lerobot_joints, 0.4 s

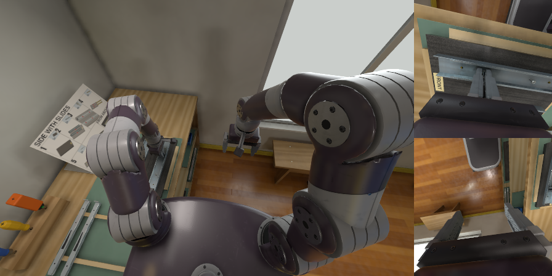R joints -24 10 9 122 0 40 24, 345 -61 332, 0 0 -100, 0 100 0, 94. L joints 21 41 51 69 0 18 69, 417 327 58, 1 0 -100, -100 0 -1, 8. Torso joints 804. Base. Camera 13 11 888, 55 8 -83, 15 -99 0
{"right_j1.pos": -24.2, "right_j2.pos": 10.0, "right_j3.pos": 8.9, "right_j4.pos": 121.6, "right_j5.pos": 0.0, "right_j6.pos": 39.6, "right_j7.pos": 24.3, "right_grip.pos": 100, "left_j1.pos": 21.2, "left_j2.pos": 40.7, "left_j3.pos": 51.3, "left_j4.pos": 69.4, "left_j5.pos": 0.2, "left_j6.pos": 18.3, "left_j7.pos": 68.8, "left_grip.pos": 9, "t1.pos": 804.2, "forward.pos": 0.0, "left.pos": 0.0, "turn_left.pos": 0.0}

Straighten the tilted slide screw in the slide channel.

{"right_j1.pos": -24.2, "right_j2.pos": 10.0, "right_j3.pos": 8.9, "right_j4.pos": 121.6, "right_j5.pos": 0.0, "right_j6.pos": 39.6, "right_j7.pos": 24.2, "right_grip.pos": 100, "left_j1.pos": 20.8, "left_j2.pos": 40.5, "left_j3.pos": 51.5, "left_j4.pos": 69.6, "left_j5.pos": -0.2, "left_j6.pos": 18.0, "left_j7.pos": 69.6, "left_grip.pos": 7, "t1.pos": 804.2, "forward.pos": 0.0, "left.pos": 0.0, "turn_left.pos": 0.0}
